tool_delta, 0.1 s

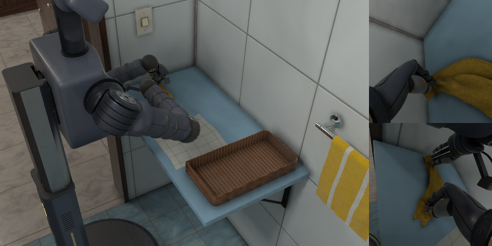R -127 1133 1419, 0 100 0, 26 0 97, 0, tips 14 39 125, 22 52 126, 4 51 125, -13 50 122, -28 52 110. L -131 1118 1611, -31 91 25, -63 0 -77, 0, tips 15 -39 126, 21 -51 126, 4 -50 126, -13 -50 122, -29 -52 110. Base. Camera 1152, 0 65 76, 100 0 0

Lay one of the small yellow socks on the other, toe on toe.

R500500500500500500529t501483499i499518500m500519500r500519500l500520500 L500499500500500500539t500522498i500476500m500478500r499474501l500476500 B500500500
